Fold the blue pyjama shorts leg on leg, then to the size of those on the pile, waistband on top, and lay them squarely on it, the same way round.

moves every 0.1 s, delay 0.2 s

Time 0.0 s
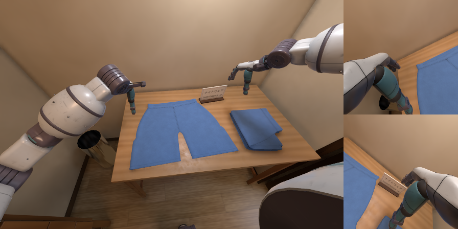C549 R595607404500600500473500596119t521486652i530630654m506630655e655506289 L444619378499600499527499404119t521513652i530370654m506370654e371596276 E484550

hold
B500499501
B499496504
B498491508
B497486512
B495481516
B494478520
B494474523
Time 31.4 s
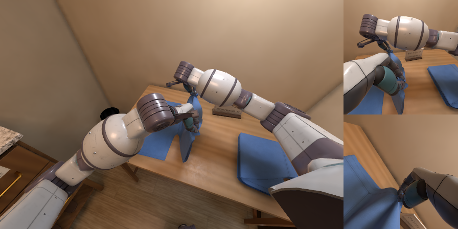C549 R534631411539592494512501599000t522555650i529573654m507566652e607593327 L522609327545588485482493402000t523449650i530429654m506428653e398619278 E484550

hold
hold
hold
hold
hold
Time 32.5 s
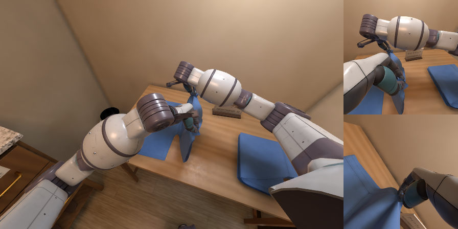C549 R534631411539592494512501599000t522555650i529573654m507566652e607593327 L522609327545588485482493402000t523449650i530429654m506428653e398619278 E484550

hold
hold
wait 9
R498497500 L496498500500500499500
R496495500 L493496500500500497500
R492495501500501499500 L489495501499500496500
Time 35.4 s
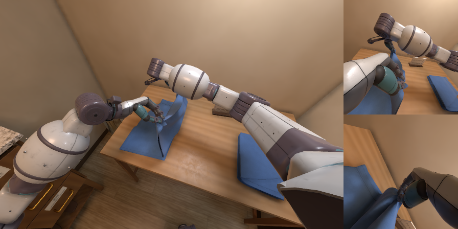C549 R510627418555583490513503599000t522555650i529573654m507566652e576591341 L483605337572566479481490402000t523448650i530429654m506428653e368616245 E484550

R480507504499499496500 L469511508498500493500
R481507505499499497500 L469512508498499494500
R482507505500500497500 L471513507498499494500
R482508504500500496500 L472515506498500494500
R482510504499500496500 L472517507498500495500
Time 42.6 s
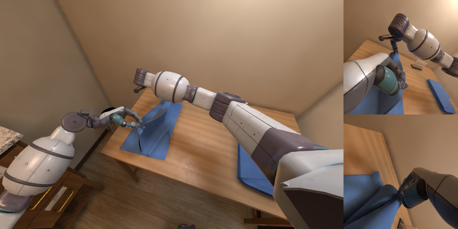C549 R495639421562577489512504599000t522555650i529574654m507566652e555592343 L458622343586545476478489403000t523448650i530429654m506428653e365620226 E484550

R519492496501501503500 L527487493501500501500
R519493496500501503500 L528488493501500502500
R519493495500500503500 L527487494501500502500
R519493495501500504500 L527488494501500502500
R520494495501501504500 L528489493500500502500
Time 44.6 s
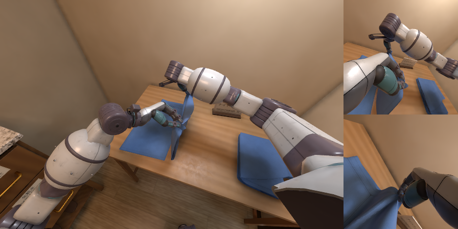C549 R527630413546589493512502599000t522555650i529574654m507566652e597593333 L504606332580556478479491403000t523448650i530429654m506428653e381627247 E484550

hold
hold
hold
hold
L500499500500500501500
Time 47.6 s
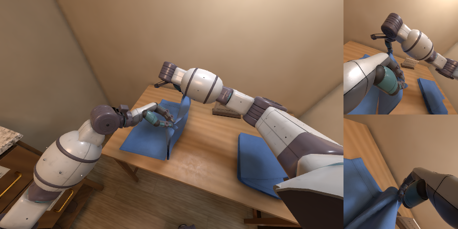C549 R521631414550586492512502599000t522555650i529574654m507566652e590593336 L495609334582552477479490403000t523448650i530429654m506428653e375625241 E484550

R485506503499500496500 L479512505499500496500
R486507503499499496500 L480513505499500497500
R487508503500499497500 L481514505499500497500
R488508503500500497500 L482515504499500496500
R488509503500500496500 L482518503499500496500
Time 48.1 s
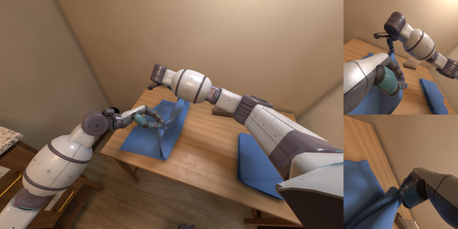C549 R514635416556582490512504599000t522555650i529574654m507566652e579593339 L483615336585547476478490403000t523448650i530429654m506428653e371623233 E484550

R488509503499500496500 L483519504499500497500
R489510502499500497500 L484521504499500497500
R489511502499500497500 L485521504499500496500
R490511502500500496500 L485522503499500496500
R490510503500499496500 L485522503499500497500
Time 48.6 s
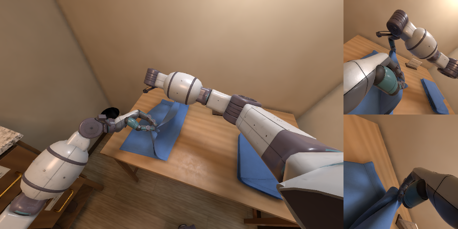C549 R507639418561578489513505599000t522555650i529574654m507566652e570594340 L474624339588541475477490403000t523448650i530429654m506428653e370624227 E484550

R490511502499499497500 L485521503499500497500
R489511502499500497500 L485520504499500497500
R489510502500500497500 L485519504499500497500
R490509503500500497500e485498502 L485518503499500497500
R491510502 L485517503499500498500
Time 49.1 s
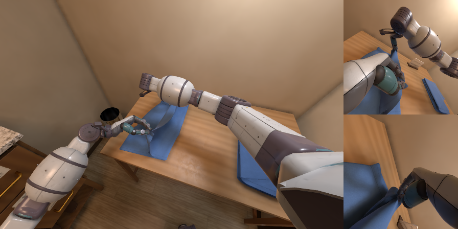C549 R502645419566574487513506599000t522555650i529574654m507566652e560595341 L466635341590534474476489403000t523448650i530429654m506428653e373628222 E484550

R491509502500500498500 L485516504499500498500
R490509502500499498500 L486517504499500498500e502502499
R491509503499499498500 L486517503499500498500e503503499
R491508502499500498500 L486515503500500498500e504503499
R492507502500500498500 L488514503500500498500e504503500
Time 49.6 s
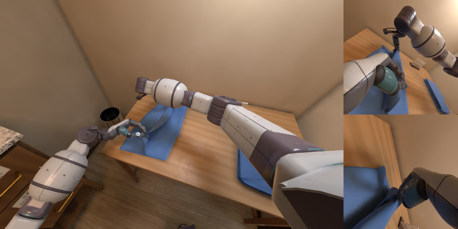C549 R497650420569571487513506599000t522555650i529574654m507566652e552595341 L458644342592529474476489404000t523448650i530429654m506428653e375630221 E484550

R493507501 L489512502499500498500
R494507501500500499500 L491511502499500498500
R495505502500500499500 L492508502
R496504501 L494507501500500499500
R498503500 L496505501
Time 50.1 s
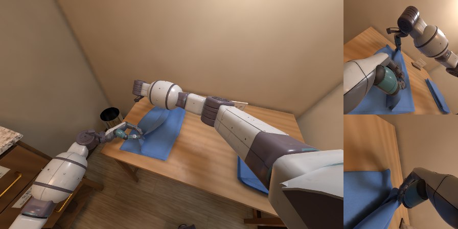C549 R493654421572568486513506599000t522555650i529574654m507566652e545596341 L452651344593525473476489404000t523448650i530429654m506428653e377631221 E484550

R499502500500500499500 L498503500
L499501500500500500500
L499501500
hold
hold
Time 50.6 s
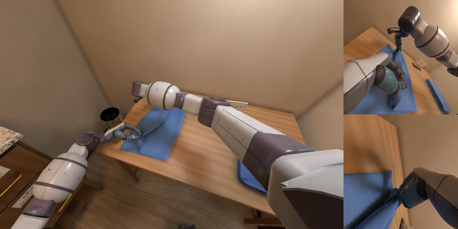C549 R492655422573567486513506599000t522555650i529574654m507566652e542596340 L450653344593524474475489404000t523448650i530429654m506428653e378632221 E484550

hold
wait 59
R499501500 L498501500
R498502501 L497502501500500499500
R496503501499500499500 L495504501
R494504501 L493506502
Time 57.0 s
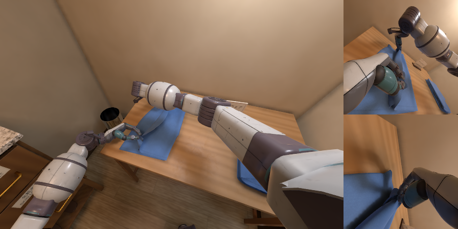C549 R492656422573567486513506599000t522555650i529574654m507566652e542596340 L449653344593524474475489404000t523448650i530429654m506428653e378632221 E484550

R493505502500500499500 L491507502499500499500
R493505502500500498500 L491507502
R494505502 L491507502500500499500
R493505501500499499500 L491506502
R494506502500500499500 L491507502
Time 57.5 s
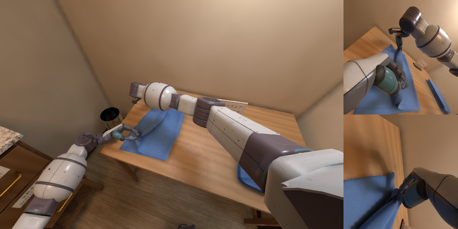C549 R489658423574565485514507599000t522555650i529574654m507566652e537596340 L445657345594522473475489404000t523448650i530429654m506428653e379633222 E484550

R493505502500500499500 L492507502500500499500
R493505502500500499500 L491507502
R494505501500500499500 L491507502
R494505501500500499500 L491506502499500500500
R494504502500499499500 L493506502499500499500
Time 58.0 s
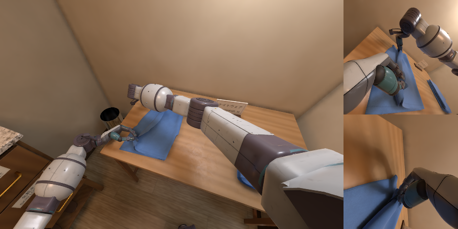C549 R486661424576564485514507599000t522555650i529574654m507566652e530596339 L440660347594521474475490404000t523448650i530429654m506428653e380633224 E484550

R496503501 L494504501
R497502501500500499500 L496503501
hold
hold
hold
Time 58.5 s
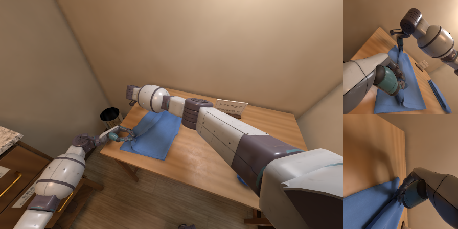C549 R483663424577562485514507599000t522555650i529574654m507566652e524595338 L437663347594519474475489404000t523448650i530429654m506428653e381633225 E484550

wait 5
Rt502518492i500481493m500498499 Lt501481492i499515494m500507497
Rt500502499i500491497m499503501 Lt499496499i499506498m500502500
Rt499488503i501500500m499508503 Lt498508502i500498500m500498501
Rt499485503i500502500m500509503 Lt498511503i500496501m500497501
Rt499485502 Lt498510502
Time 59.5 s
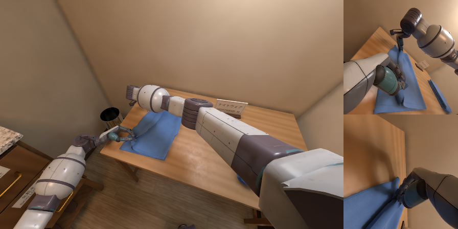C549 R483663424577562485514507599000t522555651i529574655m506567652e524595338 L437663347594519474475489404001t523449651i530428654m506427653e381633225 E484550

Rt500494500m500502500 Lt500505501
Rt500499500 Lt500501500
Ri500501500m500501500
Rt500498500i500503500m500504500 Lt500503500i500497500m500497500
hold
hold
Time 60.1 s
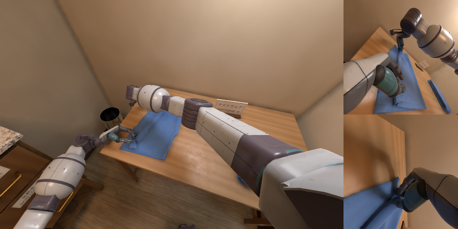C549 R483663424577562485514507599015t521540653i530576655m506575654e524595338 L437663347594520473475489404015t521460653i530425655m506425654e381633225 E484550

Rt500499500
Rt500496500i500503500m500503500 Lt500503500i500496500m500496500
hold
hold
Li500499500m500499500
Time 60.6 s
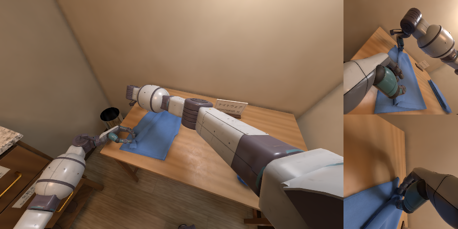C549 R483663424577562485514507599024t521536653i530580655m506580654e524595338 L437663347594520473475489404024t521464653i530420655m506420654e381633225 E484550

R499500500i500501500m500501500 L499499500t501501500
R497499500t500499500 L497499501
R495497501500500501500t500498500i500502500m500502500 L493498502t500502500i500499500m500499500
R493495502500500502500t500499500m500501500 L490497502t500501500
R492494502500500502500t500498500i500502500m500502500 L488496503t500503500i500498500m500497500
R491494502501500502500 L487496503t500501500i500499500m500499500
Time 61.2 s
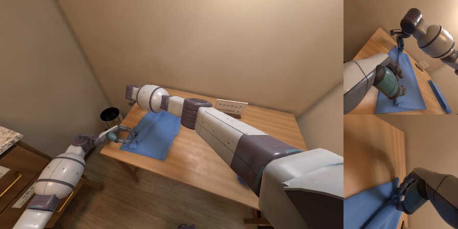C549 R482662424577563485514507599029t521533653i530582655m506583654e523595337 L436662348594519473475489404028t521466653i530418655m506418655e380633226 E484550

R490494502501500502500t501497500i500503500m500503500 L486496503t500503500i500497500m500497500
R490494502501500502500t501499500i500501500m500501500 L486496504t500501500i500499500m500499500
R491494502500500502500t500497500i500503500m500503500 L486496504t500503500i500497500m500497500
R491495503500500502500t500499500i500501500m500501500 L486496504t500501500i500499500m500499500
R491494503501500502500t500497500i500503500m500503500 L486496503t500503500i500497500m500497500e493494505
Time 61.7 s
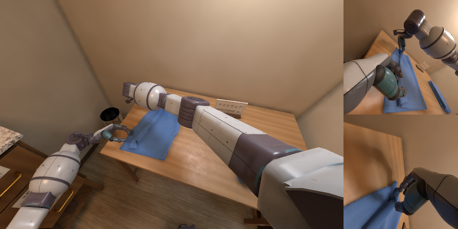C549 R477659426574566485514507599034t521531653i530585655m506586654e520593338 L429660350594519474475489404034t521469653i530415655m506414655e378631228 E484550

R490494502501500502500t500499500i500501500m500501500 L486495504t500501500i500499500m500499500
R490494502501500502500t500496500i500503500m500503500 L486495504t500504500i500497500m500497500
R490493502t500499500i500501500m500501500 L487496503t500501500i500499500m500499500
R491494503500500502500t500496500i500503500m500503500 L487496503t500504500i500497500m500497500
R491494502500500502500t500499500i500501500m500501500 L487495504t500501500i500499500m500499500
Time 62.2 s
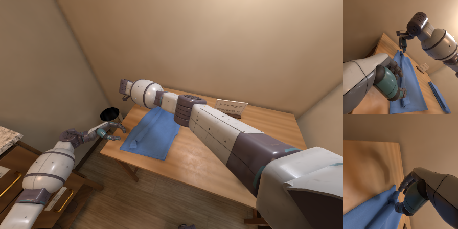C549 R472656427572568486514506599040t521528653i530588655m506589654e516590338 L421657352594519474475489404040t521472653i530412655m506411655e376628231 E484550

R492495502501500502500t500497500i500503500m500503500 L487496504t500503500i500497500m500497500
R493496502t500499500i500501500m500501500 L489497502t501501500i500499500m500499500
R495497501500500501500t500498500i500502500m500502500 L492498501t501503500i500498500m500498500
R496497501 L495498501
L498499501
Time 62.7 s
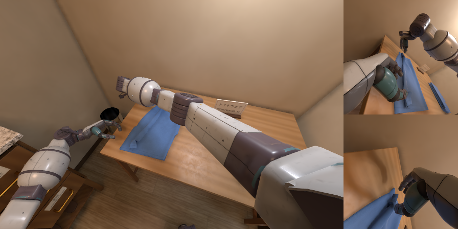C549 R467653428569571486514506599047t521525653i530592655m506592654e512588337 L414656353594519473475489404046t521475653i530409655m506408655e374626233 E484550

hold
hold
R501500499501500501500t501499500 L501500500501500501500i500499500
R501499499t501498500i500501500m500501500 L502499500501500502500t500501500m500499500
R503499499501501502500t500498500i500502500m500502500 L505498500501501503500t500502500i500498500m500498500
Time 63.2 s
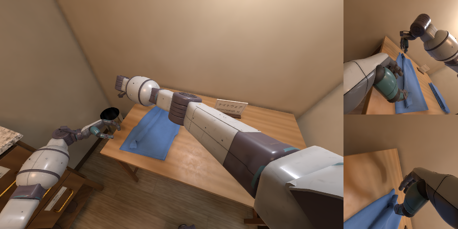C549 R466653429569571486514506599049t521524653i530593655m506593654e511587337 L413655353594520474475489404050t522477653i530407655m506407655e374626233 E484550

R505498498501501503500e513501505 L508497500502501505500t500501500
R507499497501502503500t500497500i500503500m500503500e517502505 L510496500503501507500t500503500i500497500m500497500
R507498497501502504500t500498500i500501500m500501500e517504504 L512495499504501508500t500501500i500499500m500499500
R508499497502503505500t500495500i500504500m500504500e520506503 L514496499505501510500t500504500i500496500m500496500
R508497496502503506500t500499500i500501500m500501500 L516495499505501511500t500501500i500499500m500499500
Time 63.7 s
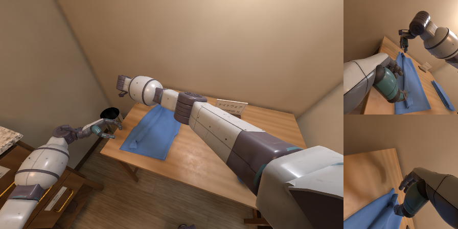C549 R468652428566574487515504599054t521521653i530595655m506595655e517589339 L416654354592528473475491404054t521479653i530405655m506405655e372625232 E484550

R510498495502503506500t500496500i500504500m500504500 L517495499505501512500t500504500i500496500m500496500
R510498495503503506500t500499500i500501500m500501500 L518495499506501512500t500501500i500499500m500499500
R510498496503504506500t500496500i500504500m500504500 L518495498506501513500t500504500i500496500m500496500
R511498495502504507500t500499500i500501500m500501500 L519496498506501513500t500501500i500499500m500499500
R511498495502504507500t500496500i500504500m500504500 L519496499506501513500t500504500i500496500m500496500e491491498
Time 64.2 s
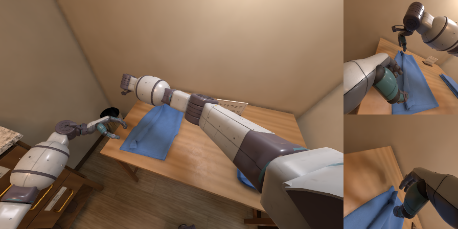C549 R472651425557581488519501598062t521517653i530599655m506599655e530593340 L424653353584548475474495404061t521483653i530401655m505401655e369622229 E484550

R511499495503503506500t500499500i500501500m500501500 L519497498506502513500t500501500i500499500m500499500
R510499495503503506500t500496500i500504500m500504500 L518496498506502513500t500505500i500496500m500496500
R510500495503504507500t500499500i500501500m500501500 L519497498506501513500t500502500i500499500m500499500
R510499495502504507500t500496500i500504500m500504500 L518497499506501514500t500504500i500496500m500496500
R511500494502503506500t500499500i500501500m500501500 L518498498506502514500t500501500i500499500m500499500
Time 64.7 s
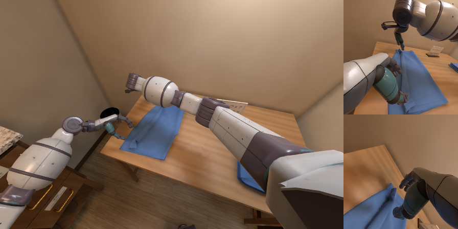C549 R477651423546588490525498597069t521513653i530603655m505603655e542597340 L434652352568570479472498404069t521486653i530397655m505397655e364619228 E484550

R510499495503503506500t500496500i500504500m500504500 L518498498506502513500t500504500i500496500m500496500
R511500495503504507500t500499500i500501500m500501500 L519498498506502513500t500502500i500499500m500499500
R510500495502504507500t500496500i500504500m500504500 L519498498506501513500t500505500i500496500m500496500
R511500495502504506500t501498500i500501500m500501500 L518499498505501512500t500502500i500499500m500499500
R510501494502503506500t501495500i500504500m500504500 L518500498504502511500t500504500i500496500m500496500
